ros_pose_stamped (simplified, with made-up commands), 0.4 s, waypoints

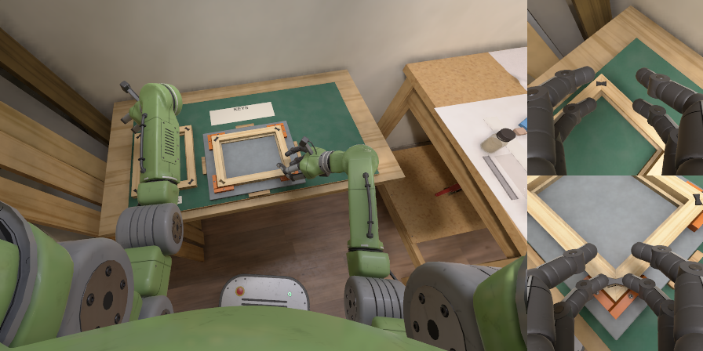R 498 -53 71, 36 63 -69, 87 -50 -1, 33, tips 18 -25 147, 18 24 146, -18 15 147, -18 -15 147. L 605 427 144, 38 63 -68, 85 -53 -1, 40, tips 18 28 147, 18 -28 147, -18 -28 147, -18 28 147. Base. Head 3 62. Camera 97 4 738, 47 2 -88, 5 -100 0
right_pose: {position: {x: 0.4982, y: -0.0526, z: 0.0714}, orientation: {x: -0.796, y: -0.460, z: -0.338, w: 0.199}}
right_gripper: {position: 0.0326}
right_thumb: {thumb_x: 0.0184, thumb_y: -0.0247, thumb_z: 0.1466}
right_index: {index_x: 0.0184, index_y: 0.0239, index_z: 0.1462}
right_middle: {middle_x: -0.0184, middle_y: 0.0152, middle_z: 0.1467}
right_ring: {ring_x: -0.0184, ring_y: -0.0154, ring_z: 0.1469}
left_pose: {position: {x: 0.6050, y: 0.4271, z: 0.1437}, orientation: {x: -0.802, y: -0.444, z: -0.348, w: 0.198}}
left_gripper: {position: 0.0396}
left_thumb: {thumb_x: 0.0184, thumb_y: 0.0276, thumb_z: 0.1467}
left_index: {index_x: 0.0184, index_y: -0.0280, index_z: 0.1468}
left_middle: {middle_x: -0.0184, middle_y: -0.0278, middle_z: 0.1470}
left_ring: {ring_x: -0.0184, ring_y: 0.0277, ring_z: 0.1470}
base: {forward: 0.0000, left: 0.0000, turn_left: 0.000}
head: {pan: 0.053, tilt: 1.081}

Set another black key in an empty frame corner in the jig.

right_pose: {position: {x: 0.4984, y: -0.0533, z: 0.0680}, orientation: {x: -0.797, y: -0.458, z: -0.342, w: 0.197}}
right_gripper: {position: 0.0324}
right_thumb: {thumb_x: 0.0184, thumb_y: -0.0243, thumb_z: 0.1461}
right_index: {index_x: 0.0184, index_y: 0.0242, index_z: 0.1463}
right_middle: {middle_x: -0.0184, middle_y: 0.0062, middle_z: 0.1433}
right_ring: {ring_x: -0.0184, ring_y: -0.0066, ring_z: 0.1436}
left_pose: {position: {x: 0.6048, y: 0.4270, z: 0.1440}, orientation: {x: -0.802, y: -0.444, z: -0.348, w: 0.198}}
left_gripper: {position: 0.0393}
left_thumb: {thumb_x: 0.0184, thumb_y: 0.0276, thumb_z: 0.1468}
left_index: {index_x: 0.0184, index_y: -0.0277, index_z: 0.1468}
left_middle: {middle_x: -0.0184, middle_y: -0.0282, middle_z: 0.1472}
left_ring: {ring_x: -0.0184, ring_y: 0.0274, ring_z: 0.1470}
base: {forward: 0.0001, left: -0.0001, turn_left: 0.000}
